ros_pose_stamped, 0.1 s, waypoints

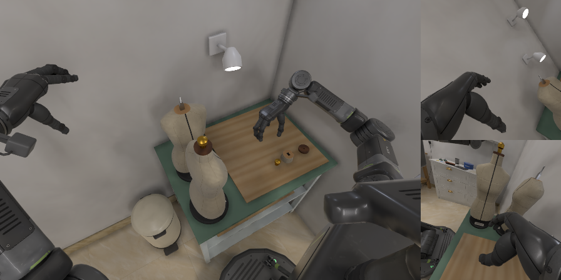R 381 -347 973, -26 30 -92, 46 87 16, 70, tips 15 4 124, 24 89 125, 6 89 125, -10 40 66, -21 39 60. L 644 143 1317, 33 -47 -82, -47 67 -57, 96, tips 15 12 123, 21 -106 124, 4 -106 125, -13 -107 122, -28 -104 102. Base. Camera 164 170 1640, 44 -41 -80, -72 -70 -3
right_pose: {position: {x: 0.3807, y: -0.3468, z: 0.9733}, orientation: {x: -0.222, y: -0.954, z: -0.120, w: 0.162}}
right_gripper: {position: 0.0697}
right_thumb: {thumb_x: 0.0151, thumb_y: 0.0044, thumb_z: 0.1243}
right_index: {index_x: 0.0237, index_y: 0.0892, index_z: 0.1255}
right_middle: {middle_x: 0.0062, middle_y: 0.0890, middle_z: 0.1252}
right_ring: {ring_x: -0.0101, ring_y: 0.0403, ring_z: 0.0658}
right_little: {little_x: -0.0215, little_y: 0.0393, little_z: 0.0596}
left_pose: {position: {x: 0.6439, y: 0.1431, z: 1.3165}, orientation: {x: -0.287, y: 0.909, z: -0.287, w: 0.091}}
left_gripper: {position: 0.0960}
left_thumb: {thumb_x: 0.0150, thumb_y: 0.0120, thumb_z: 0.1231}
left_index: {index_x: 0.0211, index_y: -0.1057, index_z: 0.1242}
left_middle: {middle_x: 0.0040, middle_y: -0.1062, middle_z: 0.1253}
left_ring: {ring_x: -0.0126, ring_y: -0.1069, ring_z: 0.1215}
left_little: {little_x: -0.0281, little_y: -0.1044, little_z: 0.1022}
base: {forward: 0.0000, left: 0.0000, turn_left: 0.000}

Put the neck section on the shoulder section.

right_pose: {position: {x: 0.3311, y: -0.4419, z: 0.8484}, orientation: {x: 0.107, y: -0.987, z: -0.012, w: 0.122}}
right_gripper: {position: 0.0695}
right_thumb: {thumb_x: 0.0153, thumb_y: 0.0046, thumb_z: 0.1240}
right_index: {index_x: 0.0236, index_y: 0.0891, index_z: 0.1252}
right_middle: {middle_x: 0.0054, middle_y: 0.0893, middle_z: 0.1252}
right_little: {little_x: -0.0207, little_y: 0.0391, little_z: 0.0590}
left_pose: {position: {x: 0.6435, y: 0.1433, z: 1.3167}, orientation: {x: -0.289, y: 0.908, z: -0.289, w: 0.089}}
left_index: {index_x: 0.0211, index_y: -0.1056, index_z: 0.1242}
base: {forward: -0.0001, left: 0.0003, turn_left: 0.000}
